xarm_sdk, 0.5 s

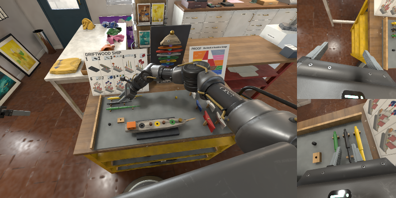R 651 30 867, 9 70 -70, 99 -13 0, 32. L 569 498 1005, 47 -17 -87, -34 -94 0, 110. Base. Camera 125 -19 1453, 62 -16 -76, -26 -97 0
right.set_servo_cartesian([651.0, 29.7, 867.0, -179.7, -45.2, 82.6])
right.set_gripper_position(250)
left.set_servo_cartesian([568.8, 497.6, 1004.6, 179.8, -30.1, -19.5])
left.set_gripper_position(850)
base.move(0.0, 0.0, 0.0)

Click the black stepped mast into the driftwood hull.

right.set_servo_cartesian([653.0, 29.0, 846.1, -179.7, -44.8, 82.0])
left.set_servo_cartesian([568.7, 497.6, 1004.6, 179.8, -30.1, -19.5])
